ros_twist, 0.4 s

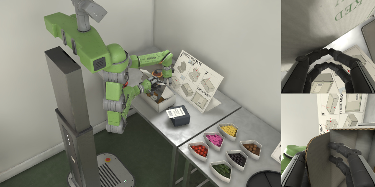R 519 -38 224, 100 -1 -9, -9 0 -100, 0, tips 18 -7 146, 18 7 146, -18 8 147, -18 -7 147. L 650 19 108, 11 -1 -99, 57 82 6, 0, tips 18 7 146, 18 -6 146, -18 -5 146, -18 7 146. Base. Camera -574 -1301 1562, 45 61 -66, 80 -60 0

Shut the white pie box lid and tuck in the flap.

right_twist: {linear: {x: -0.004, y: 0.002, z: -0.021}, angular: {x: -0.02, y: -1.05, z: 0.00}}
right_gripper: {position: 0.000}
right_thumb: {thumb_x: 0.000, thumb_y: 0.000, thumb_z: 0.000}
right_index: {index_x: 0.000, index_y: 0.000, index_z: 0.000}
right_middle: {middle_x: 0.000, middle_y: 0.002, middle_z: 0.003}
right_ring: {ring_x: 0.000, ring_y: 0.000, ring_z: 0.000}
left_twist: {linear: {x: 0.000, y: 0.000, z: 0.000}, angular: {x: 0.00, y: 0.00, z: 0.00}}
left_gripper: {position: 0.000}
left_thumb: {thumb_x: 0.000, thumb_y: 0.000, thumb_z: 0.000}
left_index: {index_x: 0.000, index_y: 0.000, index_z: 0.000}
left_middle: {middle_x: 0.000, middle_y: 0.000, middle_z: 0.000}
left_ring: {ring_x: 0.000, ring_y: 0.003, ring_z: 0.002}
cmd_vel: {linear: {x: 0.000, y: 0.000}, angular: {z: 0.000}}
